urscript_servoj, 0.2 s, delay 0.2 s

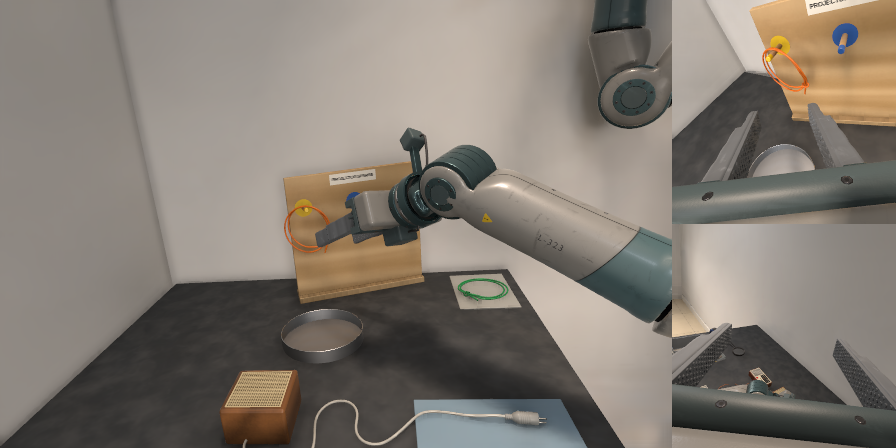R joints 46 -11 -8 134 -109 102 -6, 448 101 629, 8 98 -17, 99 -6 11, 128. L joints 4 6 6 108 18 -49 156, 689 293 166, 89 -9 -44, -18 -97 -18, 60. Torso joints 890. Camera 187 762 392, 71 -65 -28, -69 -71 -10
servoj([0.8047, -0.1964, -0.1482, 2.3401, -1.8979, 1.7756, -0.1084]) # right
rq_move(0) # right
servoj([0.0698, 0.1011, 0.1084, 1.8852, 0.3063, -0.8599, 2.7273]) # left
rq_move(135) # left
set_torso([0.890])

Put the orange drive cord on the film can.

servoj([0.8033, -0.1979, -0.1508, 2.3421, -1.9002, 1.7754, -0.1080]) # right
servoj([0.1638, -0.1576, 0.1749, 1.7985, 0.0061, -0.9070, 2.7593]) # left
